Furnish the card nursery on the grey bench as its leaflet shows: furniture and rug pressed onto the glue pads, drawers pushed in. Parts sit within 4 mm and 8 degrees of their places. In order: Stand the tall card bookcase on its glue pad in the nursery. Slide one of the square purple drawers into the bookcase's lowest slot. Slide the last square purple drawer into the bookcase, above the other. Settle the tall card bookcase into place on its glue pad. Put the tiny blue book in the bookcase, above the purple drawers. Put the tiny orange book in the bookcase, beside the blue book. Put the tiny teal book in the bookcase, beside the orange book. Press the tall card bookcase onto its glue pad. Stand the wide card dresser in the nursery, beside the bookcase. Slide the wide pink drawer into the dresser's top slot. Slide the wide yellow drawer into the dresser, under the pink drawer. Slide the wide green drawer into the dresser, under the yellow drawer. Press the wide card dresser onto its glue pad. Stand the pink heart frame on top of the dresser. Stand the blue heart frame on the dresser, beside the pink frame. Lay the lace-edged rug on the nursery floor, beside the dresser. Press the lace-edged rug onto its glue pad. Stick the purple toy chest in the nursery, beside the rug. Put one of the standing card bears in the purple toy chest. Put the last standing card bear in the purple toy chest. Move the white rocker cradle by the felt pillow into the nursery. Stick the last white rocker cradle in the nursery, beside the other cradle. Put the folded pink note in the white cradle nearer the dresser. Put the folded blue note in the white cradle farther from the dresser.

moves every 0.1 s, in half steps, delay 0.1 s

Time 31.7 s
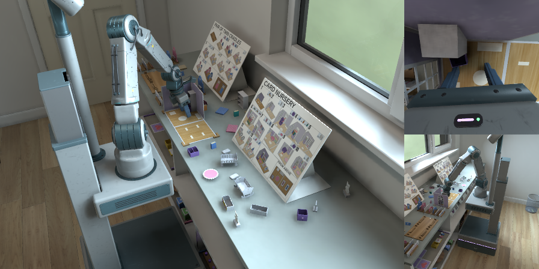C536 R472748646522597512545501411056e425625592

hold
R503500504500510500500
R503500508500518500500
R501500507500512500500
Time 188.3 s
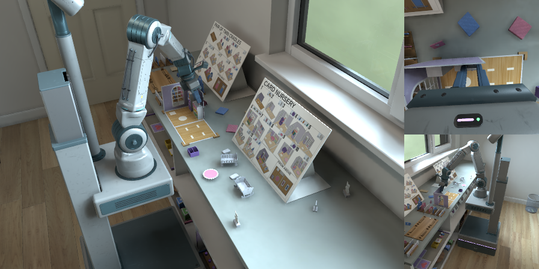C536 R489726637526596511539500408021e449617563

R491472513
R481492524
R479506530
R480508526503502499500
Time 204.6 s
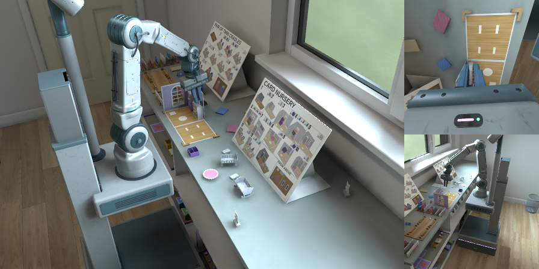C536 R490719615512599508414514451042e434613555

R511520410497464505529
R510522416496464504500
R509524422496464503500
R509524424496464503500
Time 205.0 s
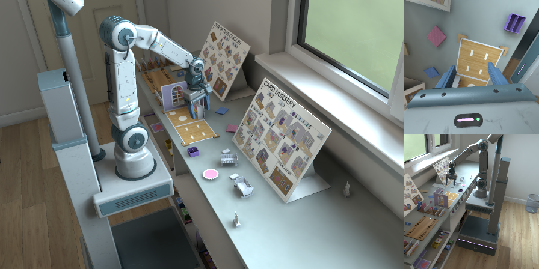C536 R492724597507599508430511430071e431613550

R508524426496462503500
R507526428496462503500
R509526428496462503500
R509526427495462502500
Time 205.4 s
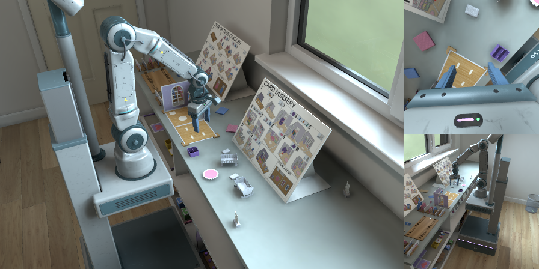C536 R494729581503600507452508413071e432613549

R509526427495464502500
R509526424495464502500
R510526420496462500500
R512526417496462500500
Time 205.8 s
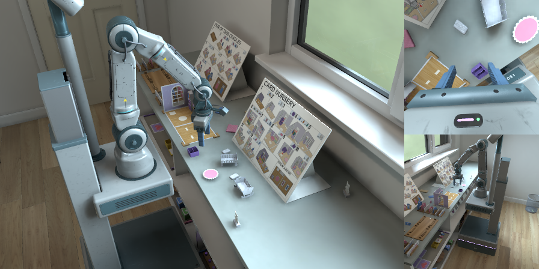C536 R496735564500600504478504403071e436613549

R511526410496464500500
R511524405496468500500
R512520403496476500500
R515516407496482500500
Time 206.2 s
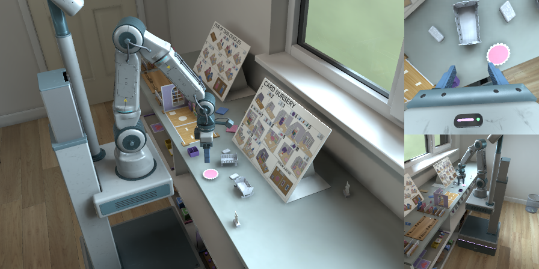C536 R499741541499600501503501400071e442614547

R512510426498490499500
R508506448498496499500
R503504472498498499500
R503502490
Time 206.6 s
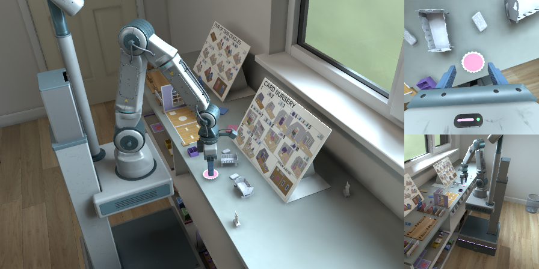C536 R501742531500600500506500400071e447615546

hold
hold
R499514502
R498530504
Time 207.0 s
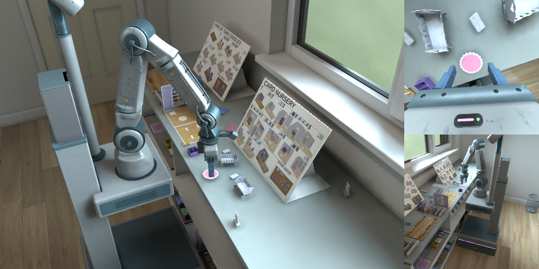C536 R501744531500600500506500400071e448615546

R499532502
R500524500
hold
hold
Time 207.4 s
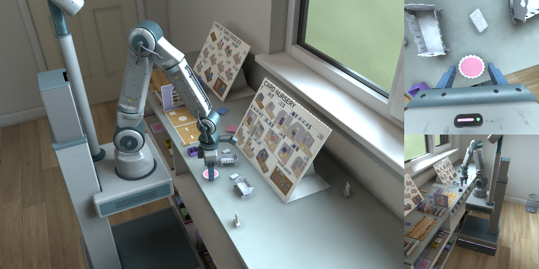C536 R501748531500600500506500400071e453617546

R500500500
R500500500500500500483
hold
hold
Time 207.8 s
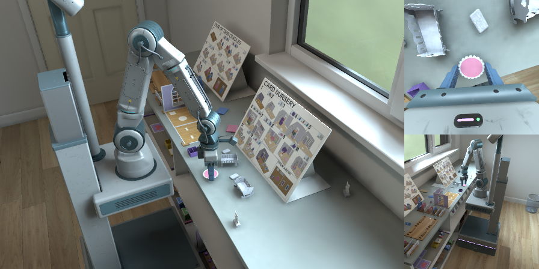C536 R501748531500600500506500400058e453617546

hold
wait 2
R498478504
R496458513
R486454547
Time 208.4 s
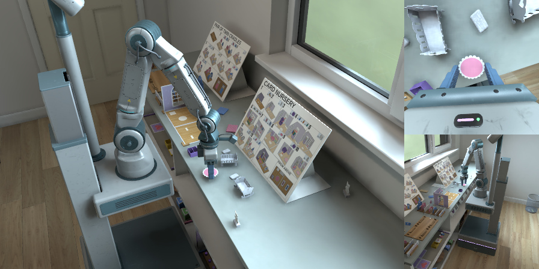C536 R500744533500600500506500400058e448615546

R477464578
R471474595
R468482600
R472490602
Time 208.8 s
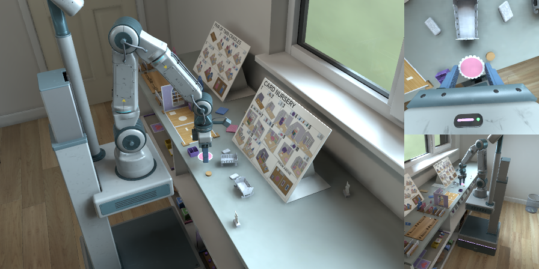C536 R495737552500600500506500400058e435613547

R469496603
R469500603
R469502603
R471504604
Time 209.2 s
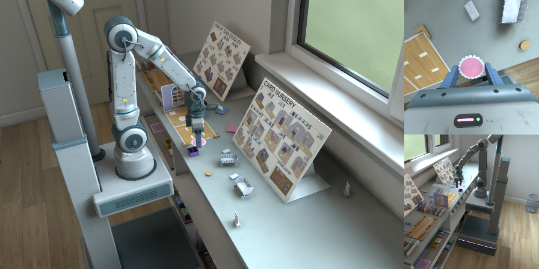C536 R488737574500600500506500400058e434613550

R470504606
R470506606
R470508606500498500500
R471508604
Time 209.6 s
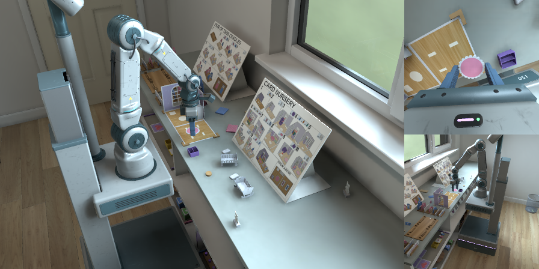C536 R481738597500600500507500400058e438614557

R471510604
R471512604
R471516604
R473520600
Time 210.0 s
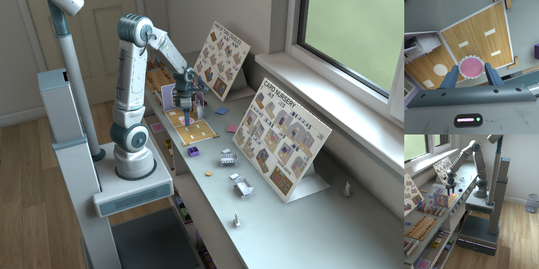C536 R474741620500600499507499400058e444617568

R475522592
R480520573
R484514550
R492508525
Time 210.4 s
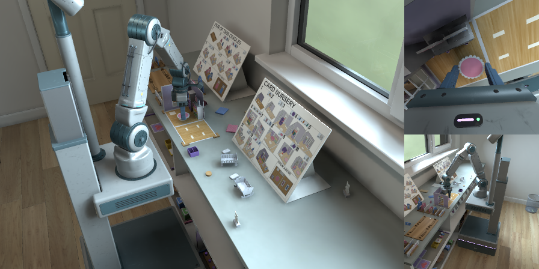C536 R470745636500600500507500400058e448622580

hold
hold
hold
R500512500501500503500
